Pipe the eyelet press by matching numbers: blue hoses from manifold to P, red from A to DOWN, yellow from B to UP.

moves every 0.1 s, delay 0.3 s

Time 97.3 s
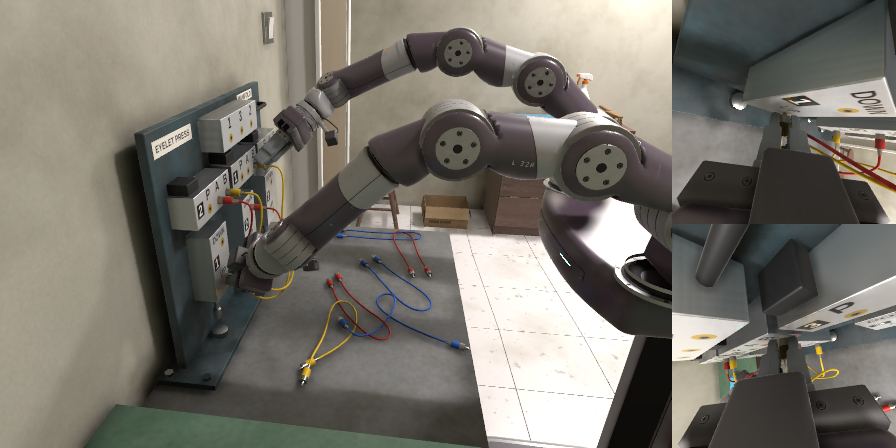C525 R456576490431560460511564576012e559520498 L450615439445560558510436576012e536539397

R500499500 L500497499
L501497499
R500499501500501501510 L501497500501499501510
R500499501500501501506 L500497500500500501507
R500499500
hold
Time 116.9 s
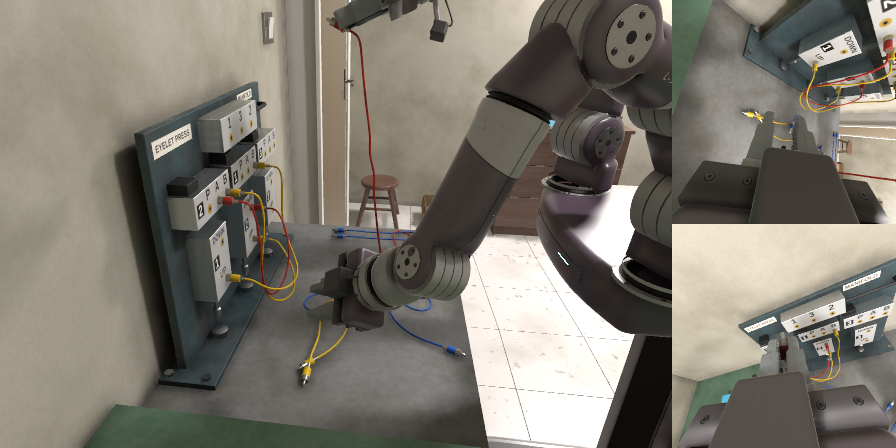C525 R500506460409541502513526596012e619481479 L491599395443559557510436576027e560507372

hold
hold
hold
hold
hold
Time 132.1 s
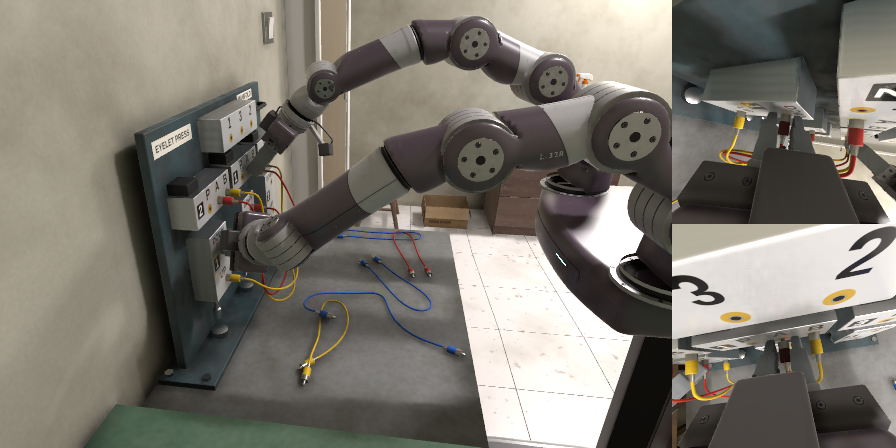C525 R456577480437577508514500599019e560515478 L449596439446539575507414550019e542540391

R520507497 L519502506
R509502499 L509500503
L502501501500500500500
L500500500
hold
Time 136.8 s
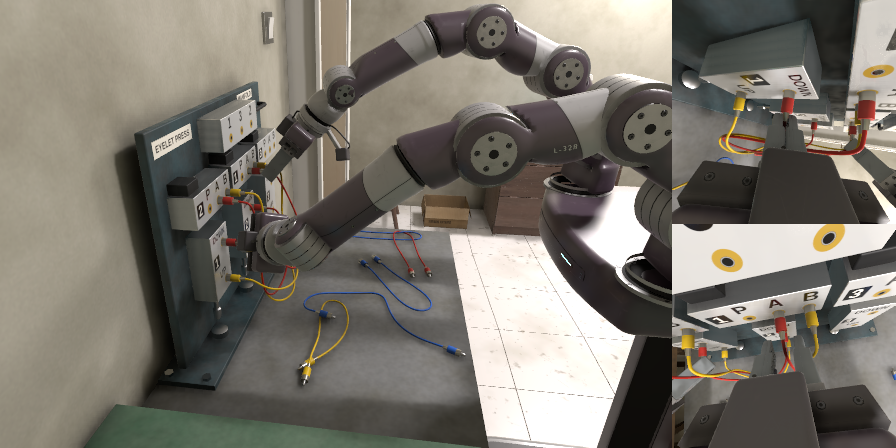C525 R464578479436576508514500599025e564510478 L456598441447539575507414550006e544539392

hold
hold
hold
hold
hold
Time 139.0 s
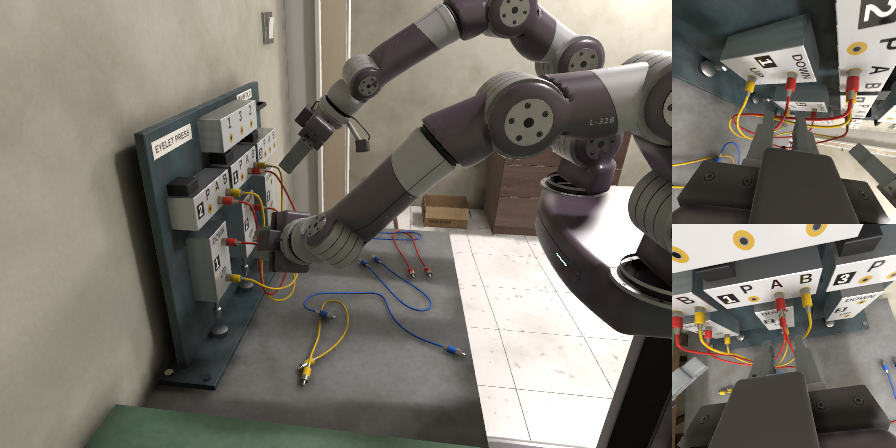C525 R473573477435576509512498599027e576500477 L465595435444540572504414551026e555527389

R522555489502469497500 L515526486479471485500
R520556488496468495500 L510528486479470485500
R521556487492470493500 L507528487478470485500
R522556487489473491500 L507528488478470486500
R520547491491482493500e476520514 L508526489480472487500e474530533
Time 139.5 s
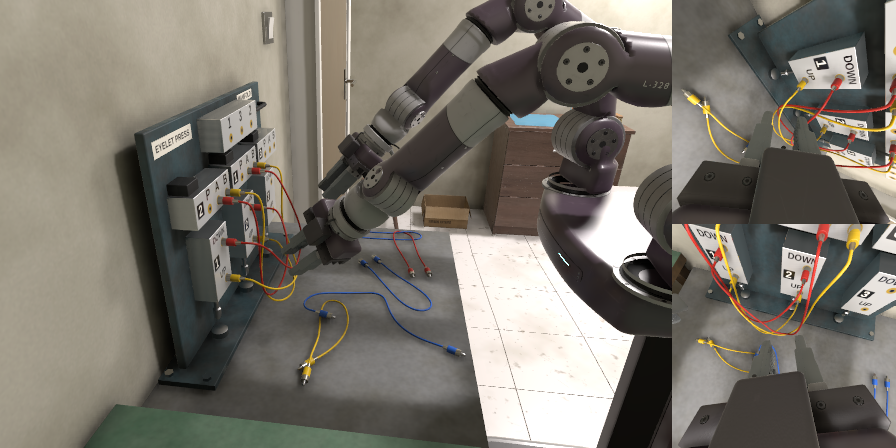C525 R493590472433574492469483594028e582500479 L479601426434571524459439567029e569516398

R515535495495492497500 L507523490481474488500
R508520497 L508521492483477489500
R503507498499499500500 L507521493485480490500
L506522493487482492500
L505523494489484493500
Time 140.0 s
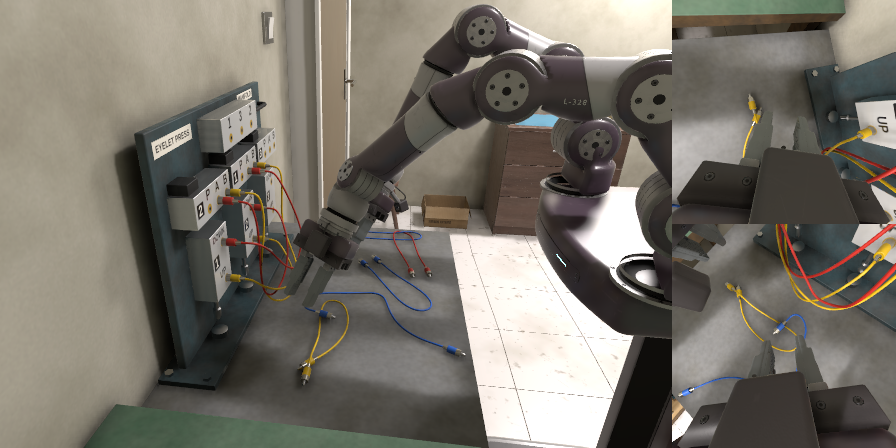C525 R503616467451577459435499576028e566511487 L482616419457583465416477550029e557527414

L504524495492490495500
L503524496496495498500
L502516497
L501506498
L501500499
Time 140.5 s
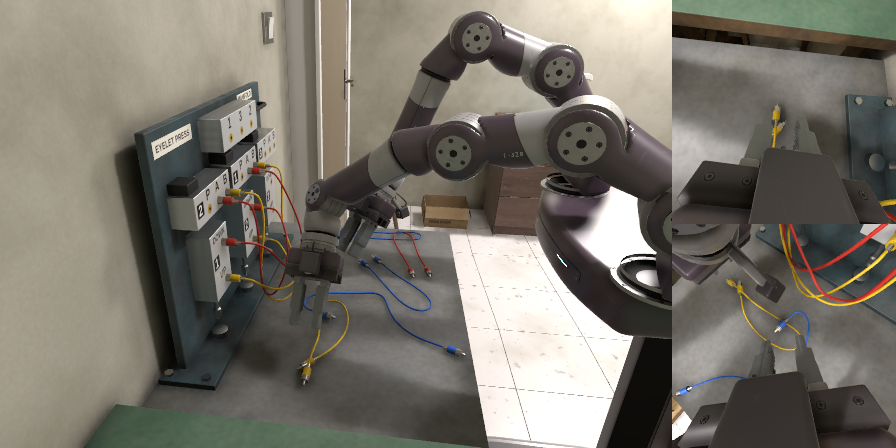C525 R503618467452577458434500575028e565513488 L485628417485577438403500524029e546550423

hold
hold
hold
hold
R500500499 L500500499
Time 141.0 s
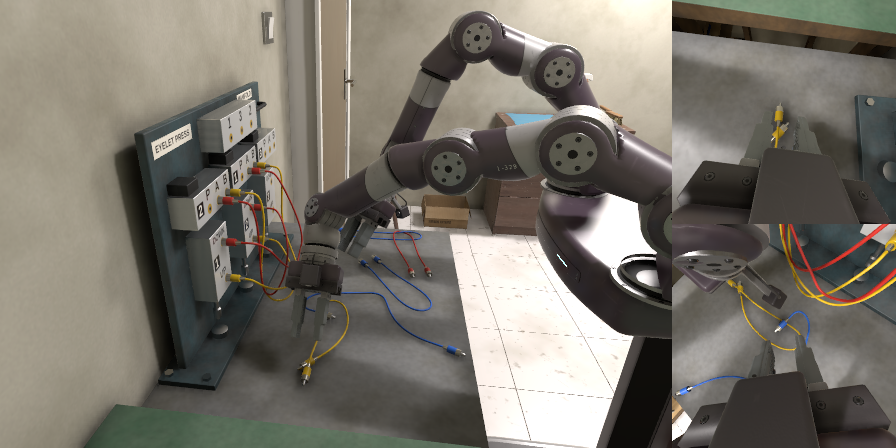C525 R503618467452577458434500575028e565513488 L485633416486577437403500523029e546554423

hold
R500500500 L500499499
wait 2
R501499499 L501514488500508500500
L501529477500514500500
L500533478500511500500
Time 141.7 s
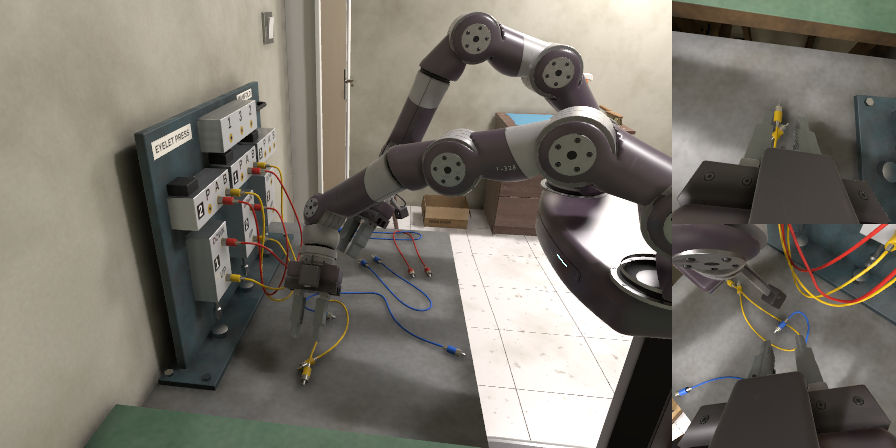C525 R503618467452577458434500575028e564513488 L485633416485577437403500523029e546554423

L499528486
L499520494
L500512498
L501505500
hold
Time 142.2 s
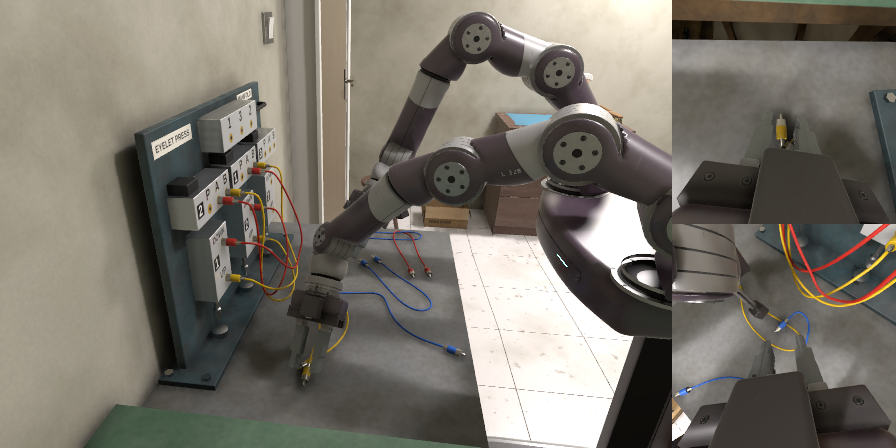C525 R503618466452577458434500575028e564513488 L484644409477576440407500536029e546558419

hold
hold
L501490499
L501477500500502499500
L501467503500509499500
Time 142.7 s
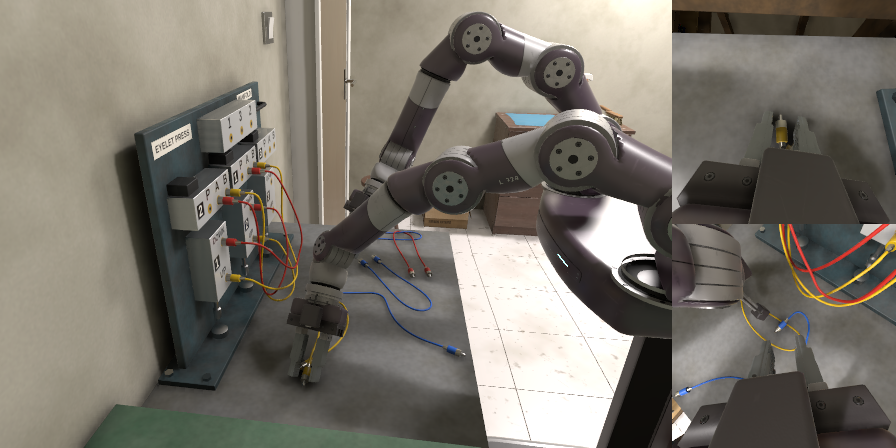C525 R503618467452577458434500575028e564513488 L484648408477576439407500536029e545560419

L504465507500517500500
L507469513501525500500e521459496
L510475518500529500500e527465496
L514481525500532500500
L516488528500531499500
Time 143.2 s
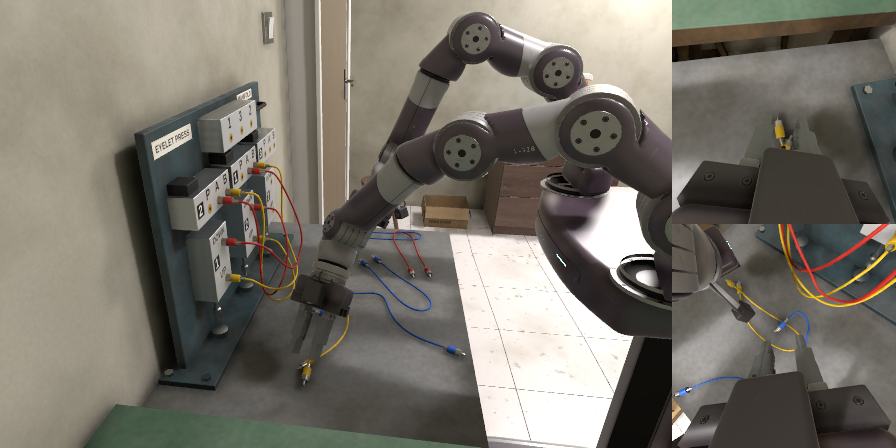C525 R503618467452577458434500575028e564513488 L484635410466576445415500552029e549547419

L512502520500520499500
L506515508500508500500
L502514501
hold
hold
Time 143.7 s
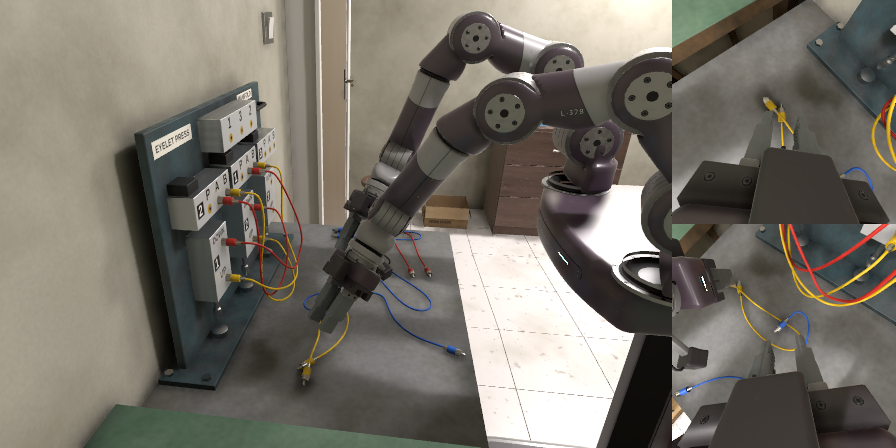C525 R503618467452577458434500575028e564513488 L490629421445576466447500585029e561533417

L501499499
L499502499
L492515495500501500500
L485528491500502500500
L486532491
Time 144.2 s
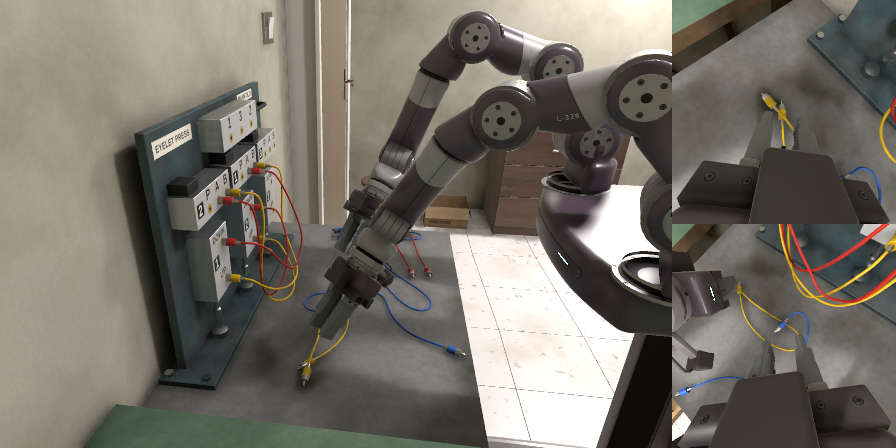C525 R503618467452577458434500575028e564513488 L491633421445576466448500586029e561536418

L491527493
L496519497
L500512499501501500500
L501506500
L501503499
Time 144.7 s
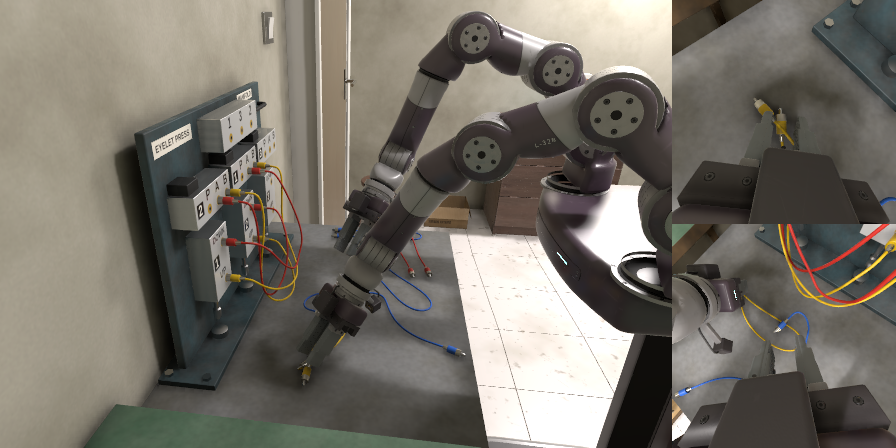C525 R502618467452577458434500575028e564513488 L485647418445576467450501586030e555547417

hold
hold
L501503499500500499471
hold
hold
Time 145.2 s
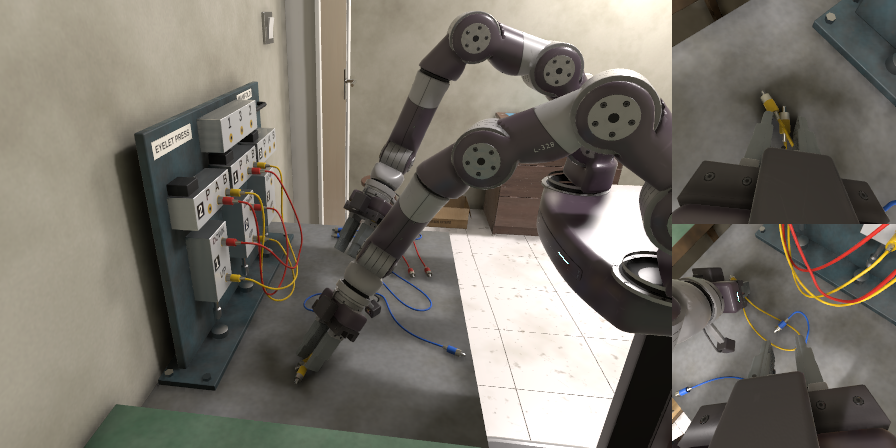C525 R503618467452577458434500575028e564513488 L484648418444576468450500587029e555549417

hold
hold
hold
L502489498
L501473499501500500500
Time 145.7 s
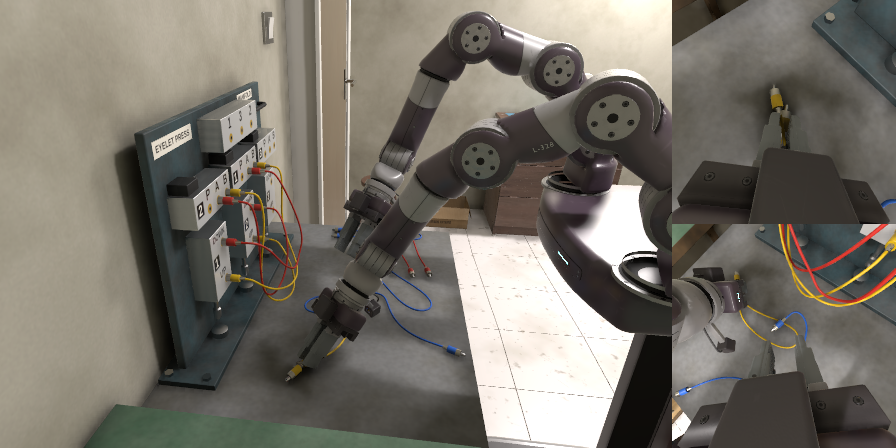C525 R503618467452577458434500575028e564513488 L484648418444576468450500587013e554549417

L497455504506502501500
R502499498 L495444510512504502500e515456484
R498503488 L493440514518507503500e518454479
R494507475e494510484 L491440516521508504500
R489512462e493515475 L489440518523509505500
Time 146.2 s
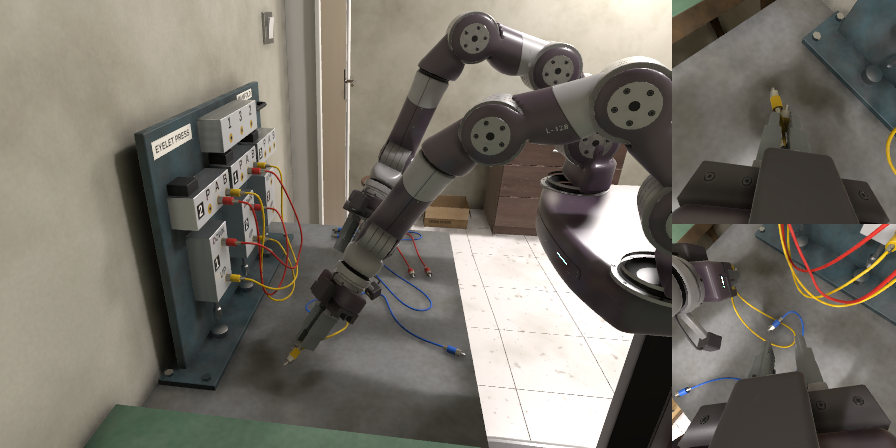C525 R502618467452577458434500575028e564513488 L483635419443578474453494588013e556540415

R488516453500499500500 L489440519525509504500
R486515449 L488438520524509504500
R486516449500498500500 L489439519522509504500
R486516449 L490442517517507504500
R487515451500499501500 L492448514512505503500
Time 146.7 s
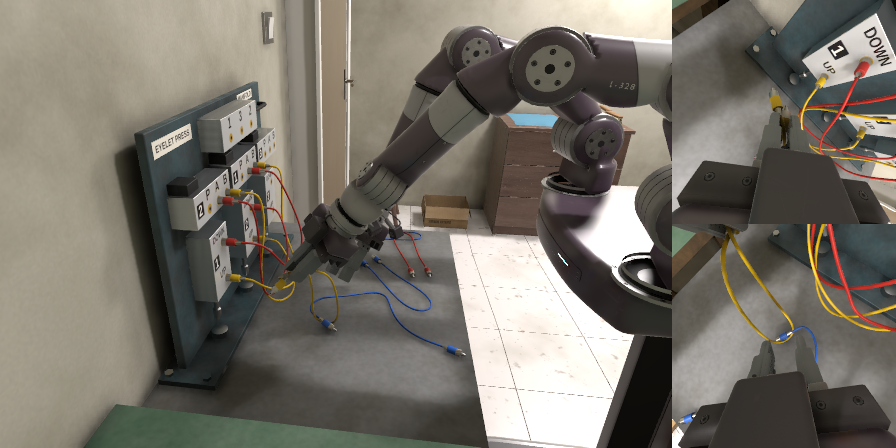C525 R498624449452577457433500575028e560519478 L478603429436575515468456584013e565517404

R490512460 L495463510507503501500
R493508472 L497477506
R498506486 L498486504
hold
hold
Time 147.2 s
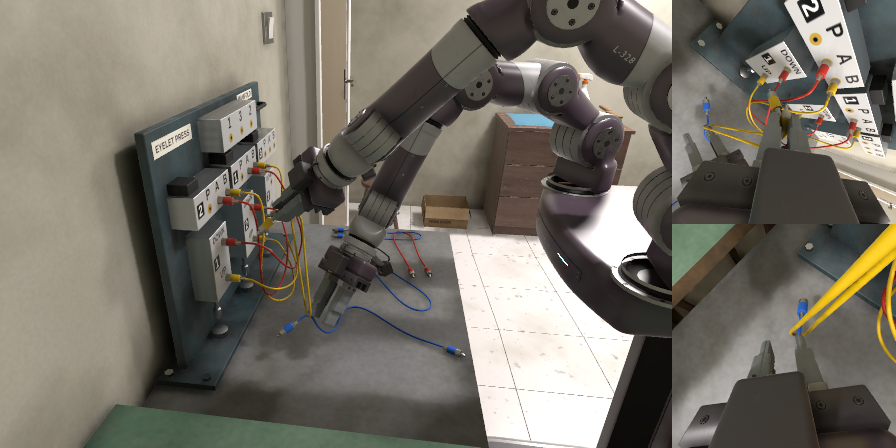C525 R491631426453577456432500573029e556530462 L474580435435567537477437575013e565500399

hold
hold
hold
R501499501
L502499501
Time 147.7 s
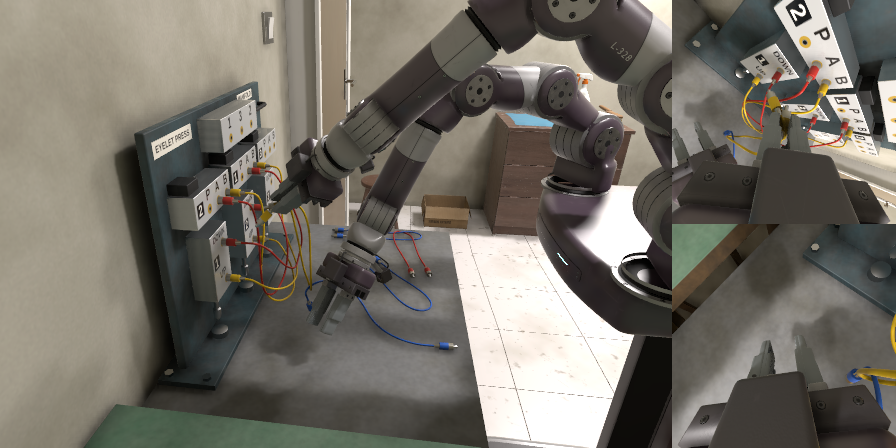C525 R490633422453577456432500573028e556532460 L473577436435566538478437574013e565498399

R501499501
L501499501
hold
hold
hold
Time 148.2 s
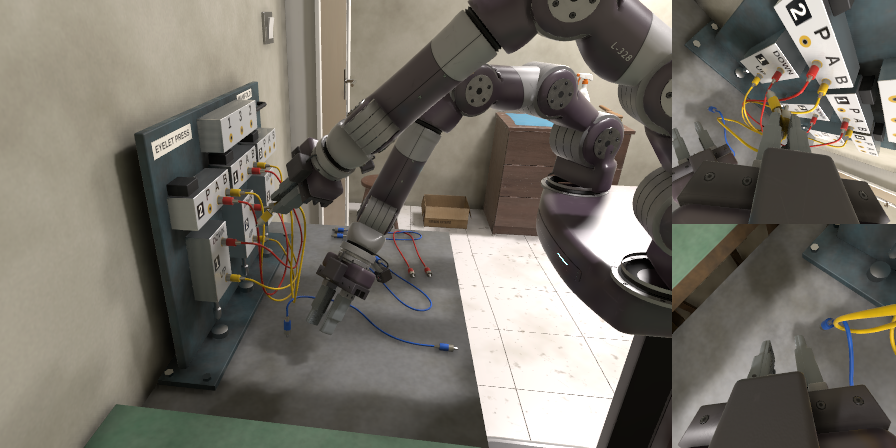C525 R490633423453577456432500573028e556532460 L474577436435566537478437574013e565498400

hold
hold
hold
hold
hold
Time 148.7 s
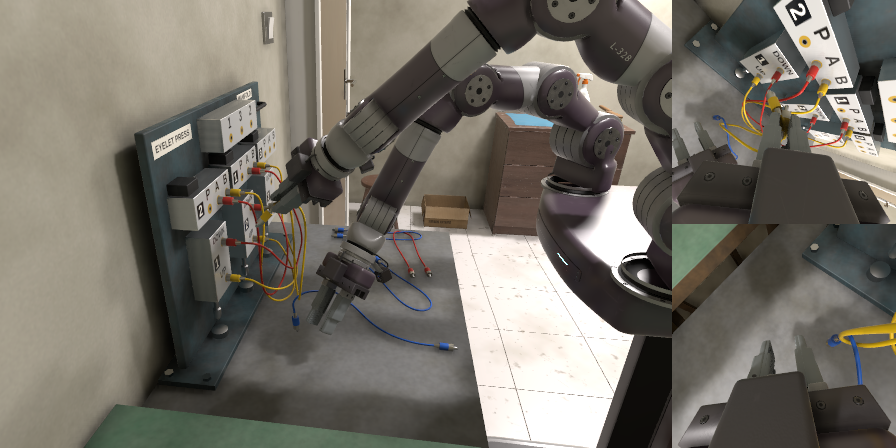C525 R490633423453577456432500573028e556532460 L473577436435566537478437574013e565498400

hold
hold
hold
hold
hold
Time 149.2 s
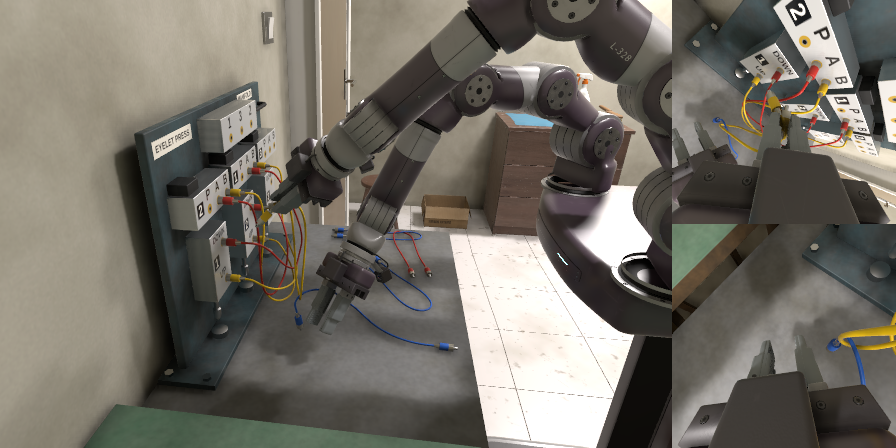C525 R490633423453577456432500573028e556532460 L473577436435566537478437574013e565498400

hold
hold
hold
hold
hold
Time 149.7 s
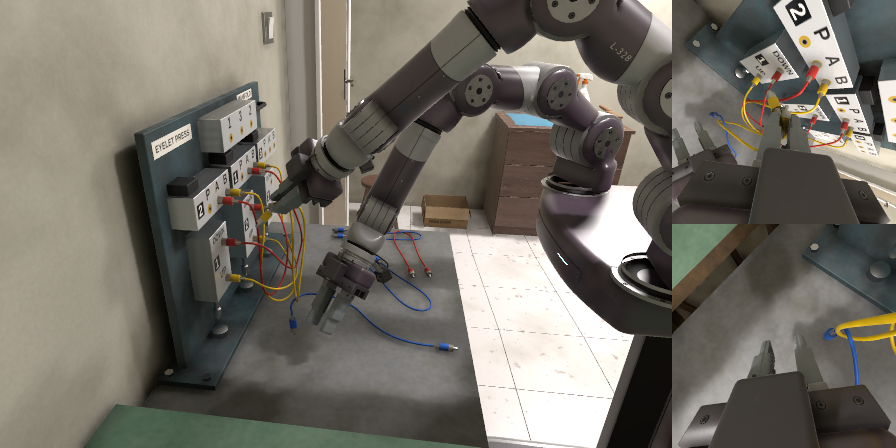C525 R490633423453577456432500573028e556532460 L473577436435566537478437574013e565498400

hold
hold
hold
hold
hold
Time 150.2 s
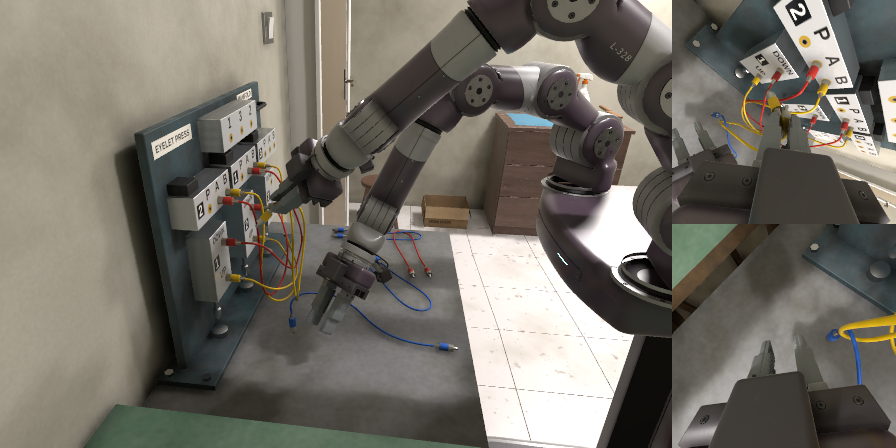C525 R490633423453577456432500573028e556532460 L473577436435566537478437574013e565498400

hold
hold
hold
hold
hold
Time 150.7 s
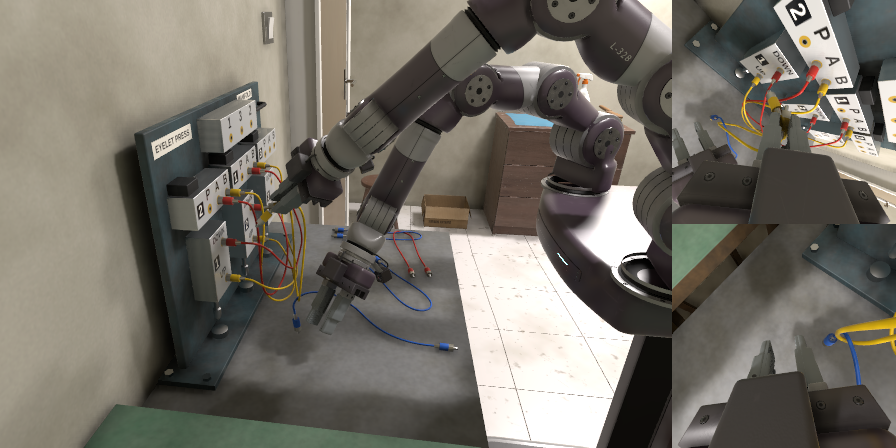C525 R490633423453577456432500573028e556532460 L473577436435566537478437574013e565498400

hold
hold
hold
hold
hold
